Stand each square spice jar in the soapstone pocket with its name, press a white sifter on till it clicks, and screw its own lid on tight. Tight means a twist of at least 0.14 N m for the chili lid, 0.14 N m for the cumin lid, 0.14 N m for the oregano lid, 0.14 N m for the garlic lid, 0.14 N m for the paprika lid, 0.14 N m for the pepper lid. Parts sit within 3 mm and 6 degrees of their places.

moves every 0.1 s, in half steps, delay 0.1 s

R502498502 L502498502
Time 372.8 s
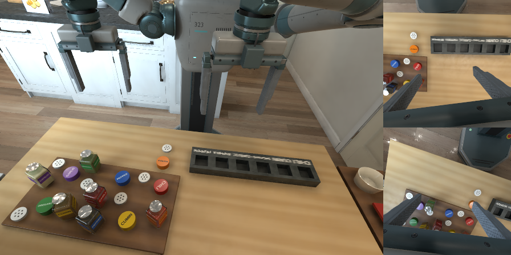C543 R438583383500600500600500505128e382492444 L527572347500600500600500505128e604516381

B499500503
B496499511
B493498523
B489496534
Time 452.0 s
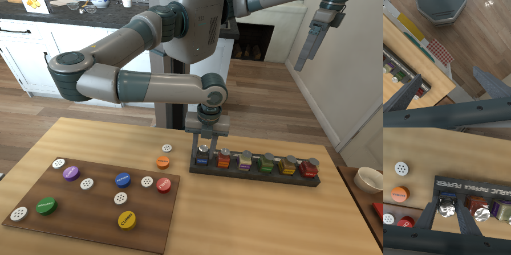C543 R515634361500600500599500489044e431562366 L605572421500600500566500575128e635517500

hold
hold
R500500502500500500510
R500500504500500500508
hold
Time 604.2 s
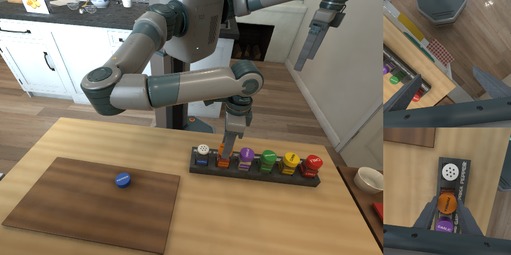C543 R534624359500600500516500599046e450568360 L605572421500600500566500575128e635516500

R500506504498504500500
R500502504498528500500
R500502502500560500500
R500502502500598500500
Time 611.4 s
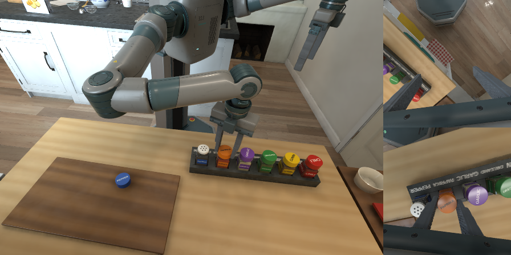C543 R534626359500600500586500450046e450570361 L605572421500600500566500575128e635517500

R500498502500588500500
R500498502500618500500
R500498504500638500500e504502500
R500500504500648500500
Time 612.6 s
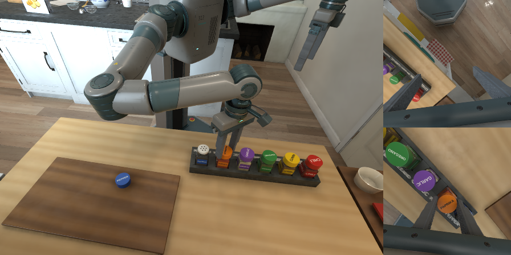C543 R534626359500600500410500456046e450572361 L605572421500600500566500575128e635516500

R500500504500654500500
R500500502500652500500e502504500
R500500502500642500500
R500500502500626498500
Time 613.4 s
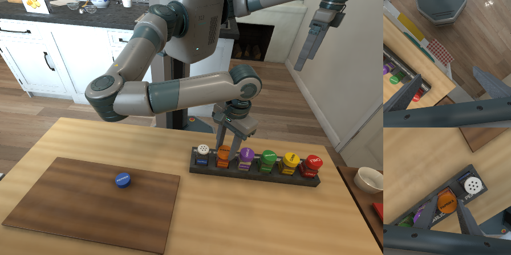C543 R534626359500600500441500581046e450574361 L605572421500600500566500575128e635516500

hold
hold
hold
hold
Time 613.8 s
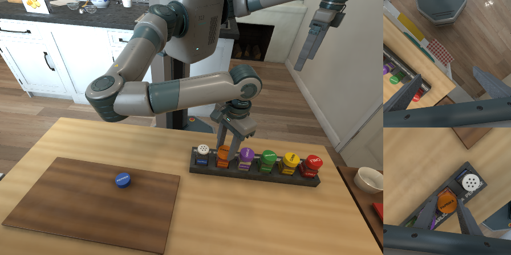C543 R534626359500600500447500585046e450574361 L605572421500600500566500575128e635516500

R500500502500502500514
hold
hold
hold
R500488504498494500500
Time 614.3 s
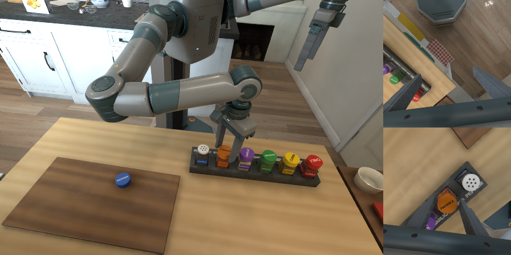C543 R534627359500600501448499586060e450574361 L605572421500600500566500575128e635517500

R500466504498482500500
R492438500498462500500
R474410497500434500500
R442408490500408500500e452440503
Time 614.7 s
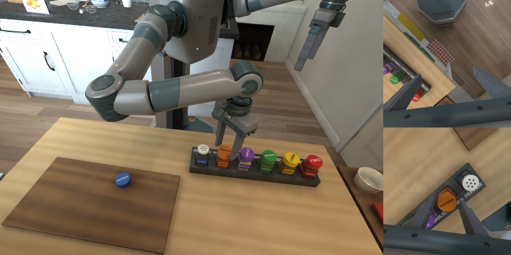C543 R533623359500600500441500581060e451573361 L605572421500600500566500575128e635516500

R399440481500392500500e405442519
R365484474500386500500e365454538
R349522473502386500500
R345542471502386500500
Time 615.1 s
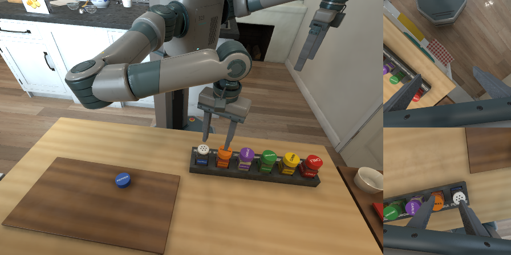C543 R521612356500600499408500539060e438564363 L605572421500600500566500575128e635516500

R349548473500388500500
R353550472500390500500
R353550472498392500500
R353550472498392500500
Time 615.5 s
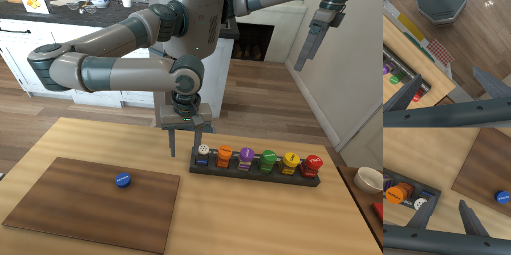C543 R496620351500600500402500478060e414559374 L605572421500600500566500575128e635516500

R353548470498392500500e408454575
R353550470500392500500
R357548470500390500500
R363546474498388500500
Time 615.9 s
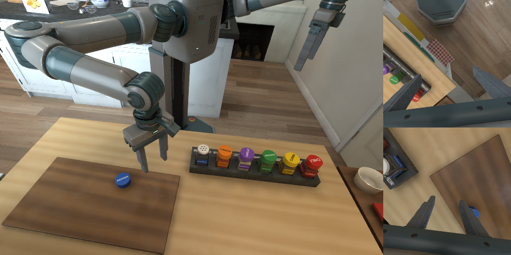C543 R473629346500600500431500427060e398551387 L605572421500600500566500575128e635517500

R383538477498400500500
R409528483498420500500
R442518490498446500500
R468510495
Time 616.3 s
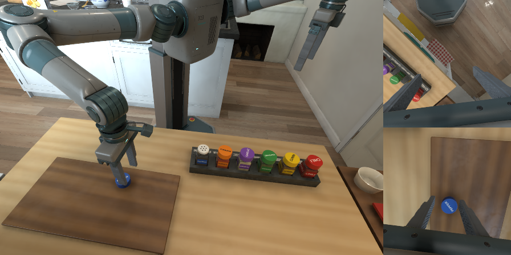C543 R453636342501600500480500402060e391545395 L605572421500600500566500575128e635517500

R486502500
R494498502500496502500
hold
hold
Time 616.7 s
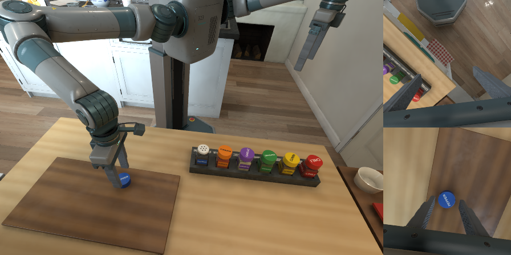C543 R449637341500600500493500400060e390543397 L605572421500600500566500575128e635517500

R500500502
R500516502
R502534502
R502542504
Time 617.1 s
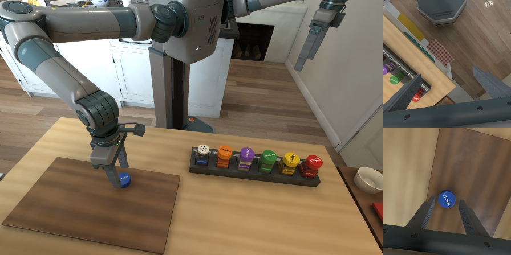C543 R449638341500600500493500400060e390544397 L605572421500600500566500575128e635517500

R500540504
R500526504
hold
hold
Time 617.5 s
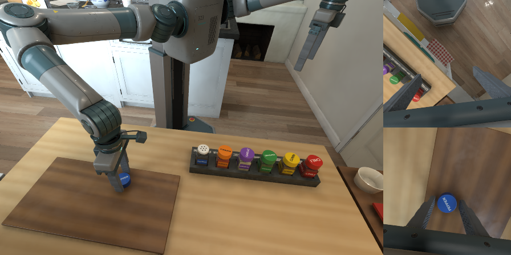C543 R449644341500600500493500400060e391545395 L605572421500600500566500575128e635517500

hold
R500498502
hold
R500498502500500500460
R500496502500500500460
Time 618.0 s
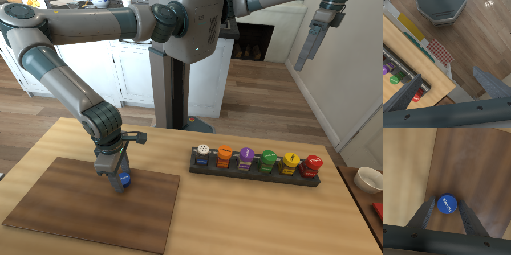C543 R449645342500600500493500400060e391545395 L605572421500600500566500575128e635517500

R500496502500500500460
R500496502498500500490
R500494502498500500490
R504478504500498500490
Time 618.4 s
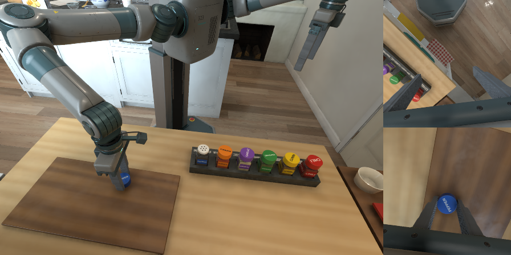C543 R450645341500600500493500400046e391545395 L605572421500600500566500575128e635517500

R514458506500490500500
R540440513500464500500
R569430518500432500500e512518484
R597432527500396500500
